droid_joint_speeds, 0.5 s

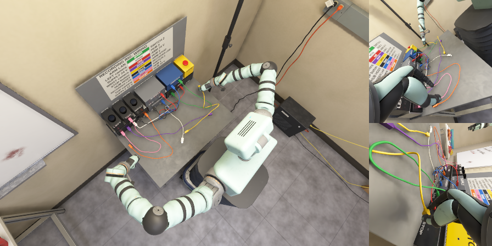R joints 84 84 -113 106 33 2 6, 509 -323 72, 55 -14 -82, 26 97 1, 2, tips 12 29 104, 13 50 105, 6 38 53. L joints -26 137 6 97 -19 65 65, 414 367 239, 0 0 -100, -26 97 0, 12, tips 13 -22 104, 13 -57 105, 5 -36 62. Torso joints 264. Base. Camera 161 348 1304, 19 -29 -94, -74 -67 6

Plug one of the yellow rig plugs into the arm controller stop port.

[0.09, -0.46, -0.30, -0.68, -0.23, 0.63, -0.05, 1.00, 0.003, 0.015, -0.006, 0.002, -0.013, -0.006, 0.000, 0.000, 0.000, 0.02, -0.01, -0.02, 0.02, -0.01, -0.01, 0.01, 0.85, 0.000, 0.000, 0.000, 0.000, 0.000, 0.000, 0.000, 0.000, 0.000, 0.000, 0.000, 0.000, 0.000]
